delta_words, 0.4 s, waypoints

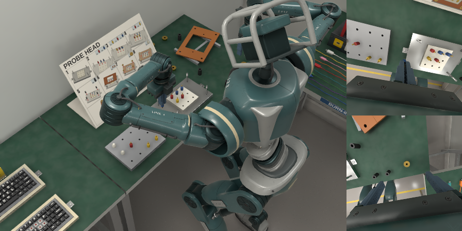R 315 1217 1356, -1 100 0, 68 0 73, 110. L -52 1233 1054, 0 100 -1, 68 1 74, 3. Base. Camera 1357, -1 78 62, 100 1 0

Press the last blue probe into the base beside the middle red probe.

R right 0 L right 90 down 12 away 106 tipaway 0 close 3 B500500500
